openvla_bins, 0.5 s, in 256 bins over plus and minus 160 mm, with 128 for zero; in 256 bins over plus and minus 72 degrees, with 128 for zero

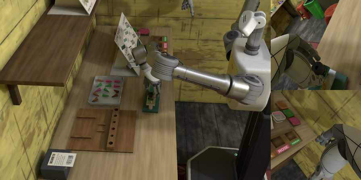R 346 -521 2068, 0 79 61, -31 -58 75, 104, tips 9 -10 133, 25 112 135, 7 113 135, -11 113 131. L 86 21 1710, -1 79 61, -70 -44 57, 37, tips 14 -24 134, 26 -77 136, 6 -76 136, -11 -45 63. Base. Camera 1189, 0 -79 -61

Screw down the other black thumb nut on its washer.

128 128 128 128 128 128 255 128 128 128 128 128 128 128 128 128 128 128 128 129 129 127 128 51 68 90 129 127 128 128 129 128 128 128 128 128 129 131 128 128 128
